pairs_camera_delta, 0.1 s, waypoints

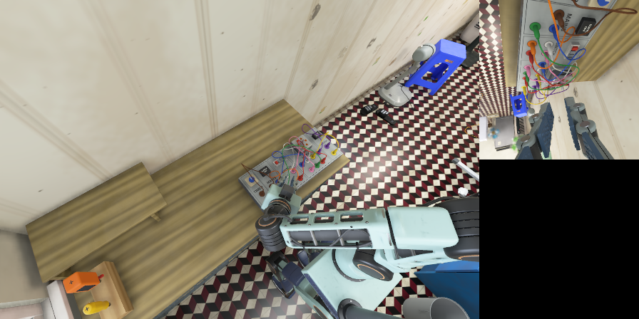R 172 70 762, 34 -37 86, -89 -42 18, 20. Base. Camera 952, 4 -47 -88

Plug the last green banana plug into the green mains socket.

position x=+0 y=+0 z=+0 rotation rx=+0.8 ry=+0.2 rz=+0.0 grip=+39 | base forward=+0 left=-1 turn_left=+0.0
